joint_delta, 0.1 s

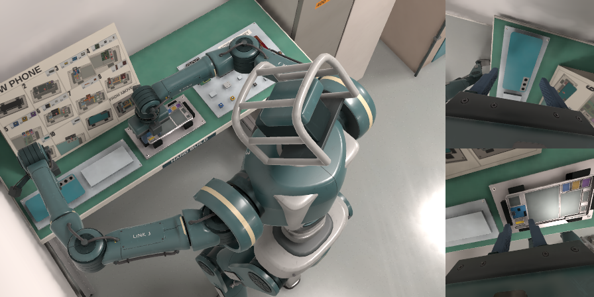R joints 82 -7 -92 68 -97 86 -96, 448 109 51, 0 -1 -100, -15 -99 1, 36. L joints 86 61 -91 77 -91 85 -84, 509 432 76, 0 0 -100, 99 -16 0, 88. Torso joints 416. Base. Camera -268 618 1725, 29 -34 -90, -71 -70 4

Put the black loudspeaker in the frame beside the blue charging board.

R504510502516502504505497 L500500500501500500501500
